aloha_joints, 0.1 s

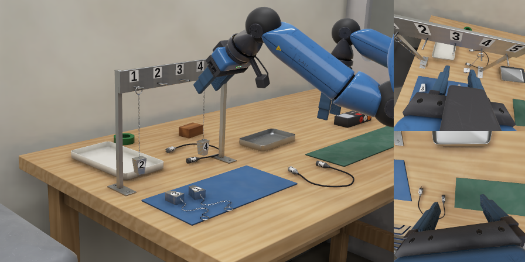R joints -27 10 102 4 -106 -168, 453 -5 132, 6 11 -99, 29 -95 -9, 94. L joints 29 2 121 19 -82 -23, 532 385 246, 71 3 -70, 3 -100 0, 46. Torso joints 806. Camera -472 1335 542, 71 -65 -29, -67 -74 2
[0.508, 0.041, 2.111, 0.330, -1.429, -0.396, 0.49, -0.480, 0.169, 1.784, 0.071, -1.850, -2.928, 1.00, 0.806]

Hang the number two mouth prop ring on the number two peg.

[0.638, 0.101, 2.037, 0.415, -1.460, -0.502, 0.49, -0.480, 0.169, 1.785, 0.070, -1.851, -2.928, 1.00, 0.806]
